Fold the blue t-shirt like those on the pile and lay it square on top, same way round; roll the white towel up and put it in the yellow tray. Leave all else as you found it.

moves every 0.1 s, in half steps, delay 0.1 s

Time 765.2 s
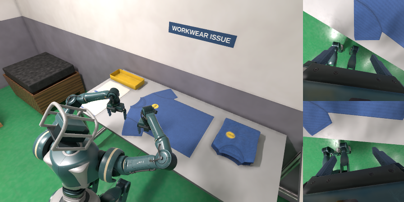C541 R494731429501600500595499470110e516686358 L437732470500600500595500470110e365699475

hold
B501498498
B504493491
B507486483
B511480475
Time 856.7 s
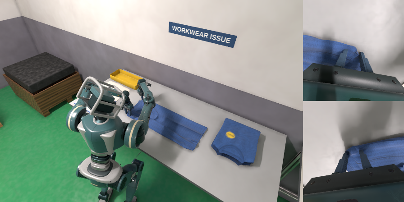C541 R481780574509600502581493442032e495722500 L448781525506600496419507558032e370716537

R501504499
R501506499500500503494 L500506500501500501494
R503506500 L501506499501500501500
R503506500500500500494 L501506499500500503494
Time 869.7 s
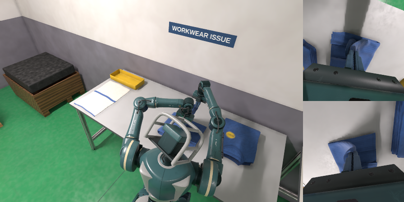C541 R588734499494600505581508442003e597699425 L553734449493600505419491557004e482689458

R522540480504500510500 L525536482504500507500
R521538481506500508500 L525536482506502506500
R525536480506500508500 L525536482507500507500
R525536480506500508500 L525536482506500508500
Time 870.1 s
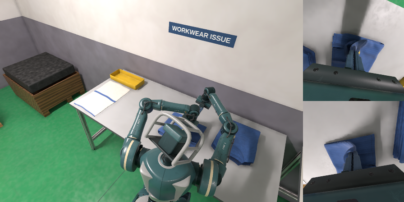C541 R594743495487599510580516443003e618705417 L559743444486599510420483557004e493690455

R524536481506500508500 L527536484504500507500
R521538484504500507500 L522536485504500507500
R517538485504500507500 L517538488504500507500
R514536488504500507500 L515538490506500506500
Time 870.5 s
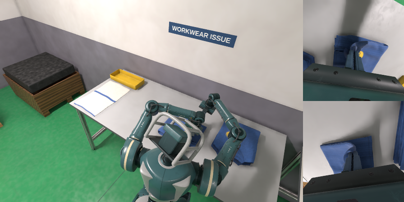C541 R598750491482597513579522444003e626709412 L563750442481597513421477556004e500692453

R514536488504500507500 L517536491506500506500
R515536487504500507500 L518536490504500507500
R515536487504500507500 L515536490504500507500
R515536490504500507500 L515536490506502506500
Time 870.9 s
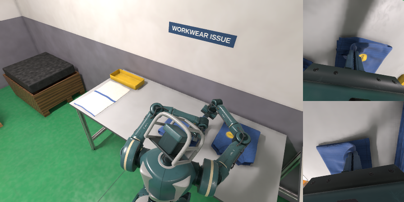C541 R602759488477596517578529445003e633716406 L568759439476596517422471555004e508696449

R514536488504500507500 L515536490506502506500
R511532491504500507500 L513532493503500506500
R507526493504500507500 L508526494503500506500
R506524494503500506500 L506524497504500504500
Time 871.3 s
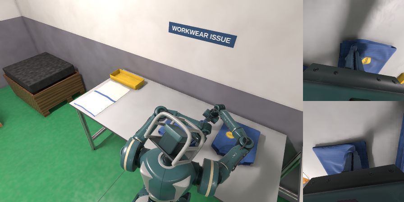C541 R604766487472594520577534445003e636719403 L570766437472594519423466555004e513699447

R506524494504500504500 L506524497504500504500
R504524496504500504500 L507526496504500504500
R504524496503500506500 L507526496504500504500e518524493
R506524494503500506500 L507524496503500506500
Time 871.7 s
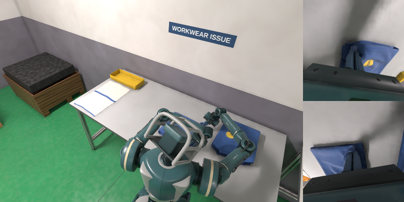C541 R605771486469592522576538447003e639723400 L571771437469593522425462554004e517702445

R506524494 L506522497503500506500
R503514497503500503500 L503514497
hold
hold
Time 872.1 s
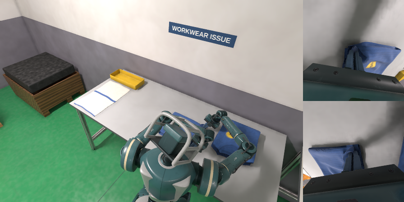C541 R606775485467591524574541447003e640726397 L572775436467591524426459553004e520706443

hold
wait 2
R497500503
hold
hold
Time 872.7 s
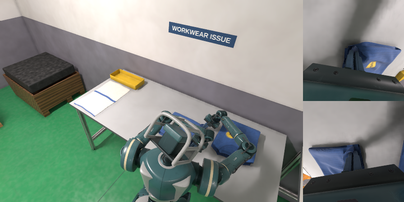C541 R606775485467591524574541447003e640726398 L572775436467591524426459553004e520706443

hold
L499502499
R503502500 L497502494
L496500493
R501502501500500500514 L497500492500500500514
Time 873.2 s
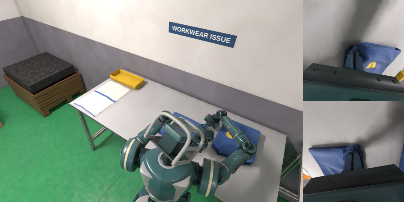C541 R606775485467591524574541447003e640726398 L572775435467591524426459553004e520706443

R500498500500500500513 L497498494500500500512
R501496499499500499500 L498496496
R506488497497502497500 L503488497497500497500
R507482496496500493500 L507480496494500494500
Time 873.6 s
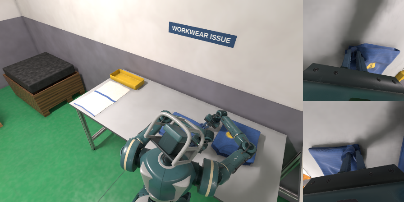C541 R606774485467592523575540447016e640726398 L572774434467591524426460553016e520705443

R508478494496500493500 L508476494496500493500
R508476494496500493500 L508478494496500493500
R510478493494500492500 L508478494494500492500
R508476494494500492500 L508476494494500492500
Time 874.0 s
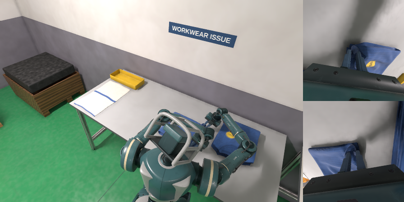C541 R608770483472594520577534446016e640723398 L573770433472594520424466555016e518703444

R508472494491500489500 L507472496493500490500
R507468496490500487500 L507468496490500487500
R506466494488500486500e485468516 L507466496490500485500
R507466496490500485500e482462519 L507464496490500485500
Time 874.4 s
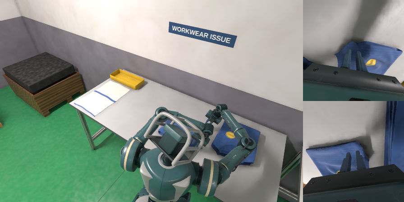C541 R610763482480597514579524443016e638718401 L575763432480597514421476556016e515701446

R507464496490500485500e482470516 L506464494490500485500
R507466496490498487500e482476516 L506468497490500485500
R506480497494500492500 L504480498
R501494499
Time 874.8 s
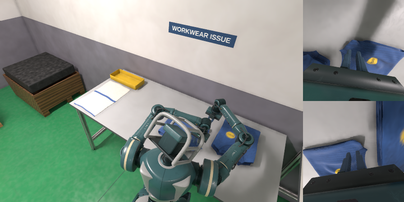C541 R612755481491599507581511442016e634711404 L576755431492599507419489558016e509698450

R500500500499500499500
hold
hold
hold
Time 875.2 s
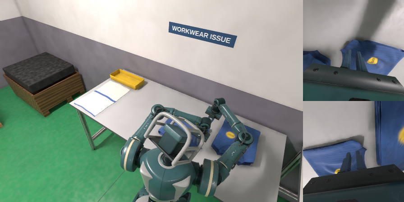C541 R612755481492599506581510442016e633711405 L576755431491599507419489558016e509698450

hold
B499502498
B497506492
B494512483
B492519475
B489525468
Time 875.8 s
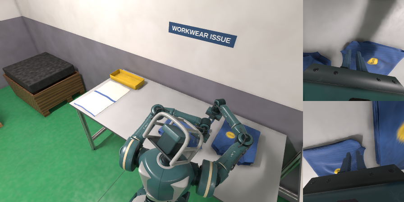C541 R612756478492599506579510440016e632711401 L576756429491599507421489560016e508698449

B487529462
B486532457
B486534454
L499500501 B486535453
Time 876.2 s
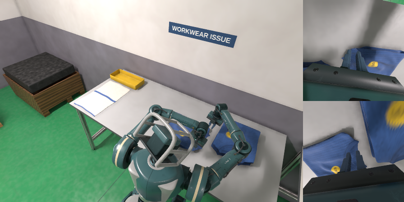C541 R611755466493599507572510432016e622711387 L569755421492599508428489568016e505698449

B486534455
B486532458
B487529462
B489524467
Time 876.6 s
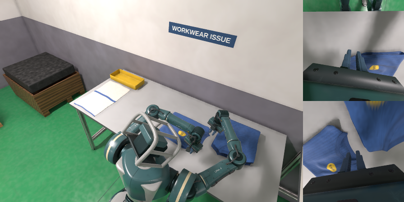C541 R609755451494599508562510422016e609711372 L561755412493599509438489578016e501698449

B492518475
B495512483
B498506492
hold
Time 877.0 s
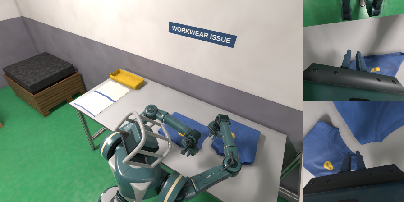C541 R606755442494599509556510418016e600711363 L556755408494599509444489582016e499698449

hold
hold
hold
R495502509500510500507 L495502523500484500507
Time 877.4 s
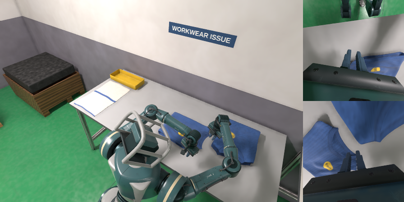C541 R606755442494599509555510417016e600711363 L556755408494599509445489583016e499698449

R489506514497520500514 L491506544500470497513
R486508520497522500500 L488508553500464497500
R486508520497522500511 L490506551500464497507
R488506519497522500500 L490506551500464497500
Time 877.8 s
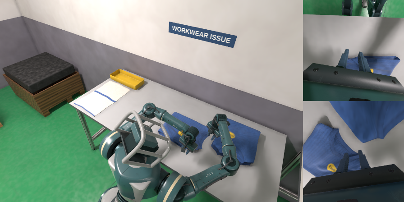C541 R604757446496600508544509411034e598711367 L554757417494599508428490569033e494698456

R486506517499522501506 L490506551500464497507
R486506517499522501500 L490506551500464497500
R488506519497524500507 L490506551500464497506
R488508519497522500500 L490506551499464499500
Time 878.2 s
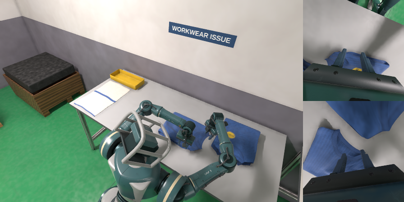C541 R601758449496600507528508404047e596711371 L552758428494600506412492546048e488699462

R486508517497522500507 L490506551499464499507
R486506517499522499500 L490508551501464499500
R486506517499522499506 L490506551501464499507
R488506519499522501500 L490506551500464497500
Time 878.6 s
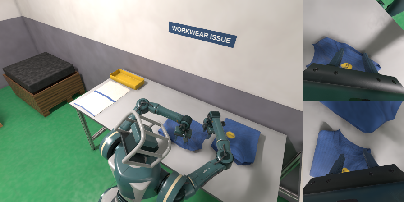C541 R598759453498600506513506401057e595711374 L550759438494600504403493524056e484699466

R488508519499522501507 L490506551500464497506
R486506517497522500500 L490506551500466497500
R486506517497522500507 L491506550500466497507
R486506520499522501500 L490508551500464497500
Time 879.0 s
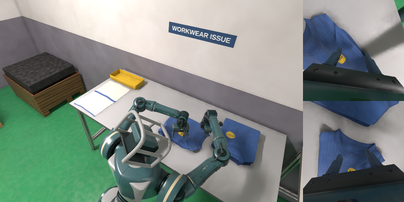C541 R596761457499600505496505400070e592711379 L548761449495600502400495497069e478700470

R486506520499522501506 L490508551501464499507
R486506517497522500500 L490506551501464499500
R486506517497522500507 L491506553500464497506
R488506519499522499500 L491506553500464497500
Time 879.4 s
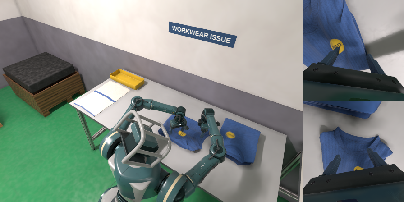C541 R593762461499600503479503402083e588712384 L545762460496600502405497469083e474701473

R488506519499524499507 L490506551500464497507
R486508517497524500500 L491506550500464497500
R485508519499522501506 L490506551500464497507
R488508519499522501500 L490506551500466497500
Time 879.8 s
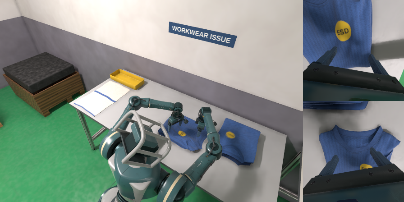C541 R589763465500600502462502408097e585712389 L544764472498600500417498444096e469702476

R488506519497522500507 L490506551500464497507
R486506517497522500500 L491508550501464499500
R488508516499520499500 L493510548501468499500
R493522510500512500500 L496522530500480497500
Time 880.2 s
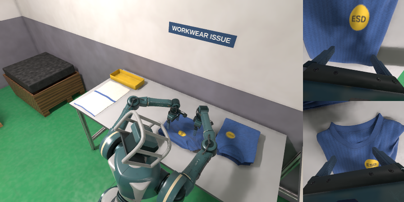C541 R586765469500600500447500415110e580713394 L541765483499600500435500424110e467704477

R497536506500504500500 L497538509
R501544501 L500546500
R500542500 L500544500501500501500
R499530499 L500532500
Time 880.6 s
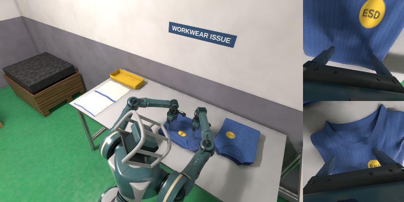C541 R586773470500600500442500418110e579718395 L541773487500600500442500418110e466708479

R501518499 L500518500
R501510499 L500512500
R500512500 L500514500
R500512500 L500514500
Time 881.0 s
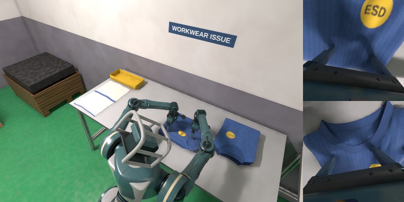C541 R586777470500600500442500418110e579719395 L541777487500600500442500418110e467710479

R500512500 L500512500
R500508500 L500508500
hold
hold
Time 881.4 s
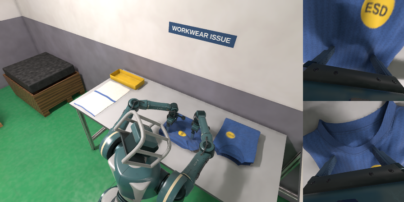C541 R586779470500600500442500418110e579720395 L541779487500600500442500418110e467711479

R493504487500506500500 L497504500500508500500
R485504478500514500500 L496506499500514500500
R482504472499516501500 L494506497500516500500
R481504471499516501500 L493504499500516500500
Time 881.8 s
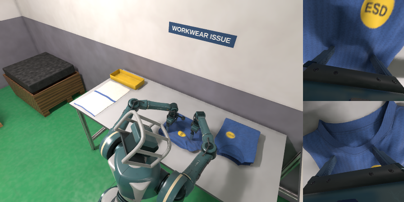C541 R584779468501600501438501421110e582719392 L541779487500600500438500421110e467711479

R481502471499516501500 L491504497500516500500
R480502472497516503500 L494504497500516500500
R481502474497516503500e514486483 L494504497500516500500
R480504472499516501500e515488481 L494504497500518500500
